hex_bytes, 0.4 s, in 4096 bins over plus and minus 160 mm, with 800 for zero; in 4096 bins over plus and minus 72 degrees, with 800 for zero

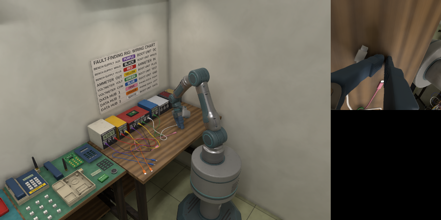R 120 1075 1539, 23 93 -30, 59 -38 -72, 7. Base. Camera 1087, -1 51 86, 100 1 0

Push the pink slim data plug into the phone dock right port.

7E78AA6808157D98D1A4E800800800
